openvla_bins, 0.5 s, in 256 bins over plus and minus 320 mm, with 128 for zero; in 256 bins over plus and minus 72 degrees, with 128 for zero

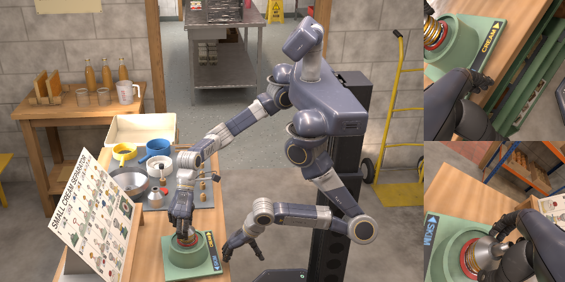R -86 303 1437, 2 88 48, -24 47 -85, 55, tips 15 10 125, 24 80 126, 6 80 125, -10 40 64, -22 39 58. L 114 396 1447, 25 87 42, 89 -4 -45, 96, tips 15 12 123, 21 -106 124, 4 -106 125, -13 -107 122, -28 -104 102. Base. Camera 1093, -2 -87 -49

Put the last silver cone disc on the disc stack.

128 128 128 128 128 128 168 128 126 128 128 130 128 128 130 128 128 128 128 128 128 128 128 128 128 128 128 128 255 128 128 128 128 128 128 128 128 128 128 128 128 128 128 128 128 128 128
